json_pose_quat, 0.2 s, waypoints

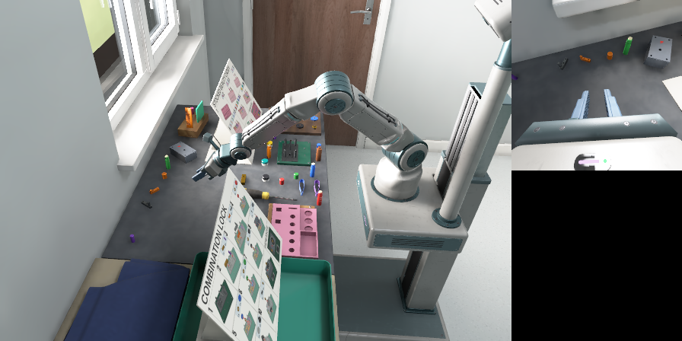R 753 30 92, 71 -15 -69, -21 -98 0, 27. Base. Camera 453 1161 1005, 7 -79 -61, -100 -8 0
{"arm": {"position": [0.753, 0.030, 0.092], "rotation": [0.041, 0.914, -0.099, 0.392], "gripper": 0.027}, "base": [0.000, 0.000, 0.000]}

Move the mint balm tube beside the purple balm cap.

{"arm": {"position": [0.771, 0.013, 0.093], "rotation": [0.040, 0.913, -0.098, 0.393]}}
